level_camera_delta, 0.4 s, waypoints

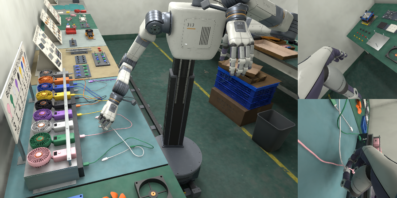R -204 756 897, -57 82 -7, 11 0 -99, 4, tips 18 33 107, 19 59 108, 6 45 62, -10 43 56, -22 42 51. L 277 293 691, 0 100 0, -4 0 100, 96, tips 15 12 123, 21 -106 124, 4 -106 125, -13 -107 122, -28 -104 102. Base. Camera 791, 3 54 84, 100 -5 0

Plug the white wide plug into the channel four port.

R433511534500476498496t500506497i501493496m500499501r500499500l500500500 L500500500500500500500 B500500500
